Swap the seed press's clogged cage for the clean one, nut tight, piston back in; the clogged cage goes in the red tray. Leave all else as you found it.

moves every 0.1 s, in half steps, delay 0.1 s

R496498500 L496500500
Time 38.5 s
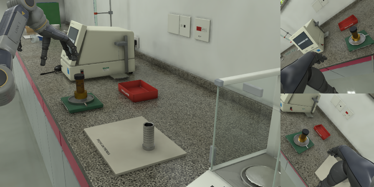C520 R424565521500600500571500571096t515488623i521606624m504606625r487607622l472604602e402563442 L349570588500600500429500429096t515512623i521394624m504394625r487393622l472396602e325566513

R496494500 L496494500
R497482501e502484501 L497482501e502482501
R497466501e500468500 L497468501e500468500
R496454500e501458503 L496456500e501458503
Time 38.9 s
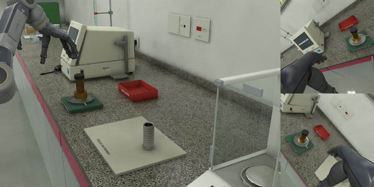C520 R424562521500600500571500571096t515488623i521606624m504606625r487607622l472604602e403561442 L349567588500600500429500429096t515512623i521394624m504394625r487393622l472396602e325565513

R496450500e502454504 L496450500e504454505
R496452500e503454502 L496452500e503454502
R497454501e502456501 L497456501e502458501
R497456501e501458503 L497456501e502458501
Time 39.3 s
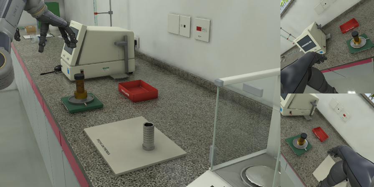C520 R424551521500600500571500571096t515488623i521606624m504606625r487607622l472604602e403551442 L349556588500600500429500429096t515512623i521394624m504394625r487393622l472396602e326555513

R497458501e499460502 L497458501e500460500
R496460500e500460500 L496460500e498460499
R496460500e500460500 L496462500e498460499
R496466500e497466498 L496468500e497466498
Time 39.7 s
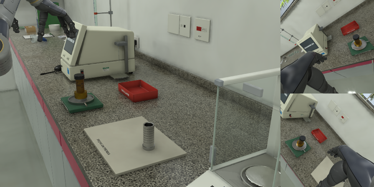C520 R424542521500600500571500571096t515488623i521606624m504606625r487607622l472604602e403542442 L349547588500600500429500429096t515512623i521394624m504394625r487393622l472396602e326545513

R496480500e495478497 L498480499e494478499
L497494501e497492501
hold
hold
